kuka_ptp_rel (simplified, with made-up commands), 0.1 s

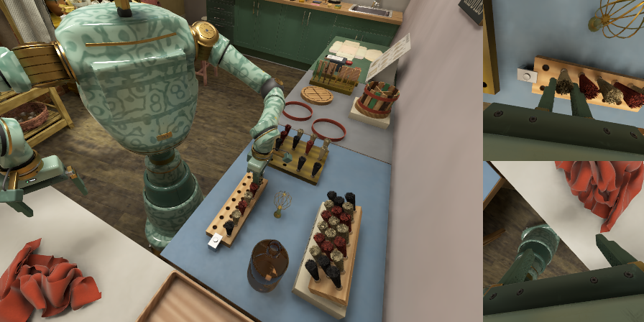R joints 118 83 -120 135 -123 101 -159, 313 -341 207, 1 0 -100, 0 -100 0, 110. L joints 59 39 -65 97 102 -116 115, 469 215 97, 1 1 -100, 44 -90 0, 26. Torso joints 413. Base. Camera 827 -158 710, -54 44 -72, 57 82 6

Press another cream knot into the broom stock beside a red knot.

R: PTP_REL {A1 -0.02, A2 -0.02, A3 -0.01, A4 -0.05, A5 0.02, A6 -0.03, A7 -0.03}
L: PTP_REL {A1 0.20, A2 0.02, A3 -0.03, A4 0.00, A5 0.25, A6 -0.15, A7 0.09}
L: GRIP(39.2)
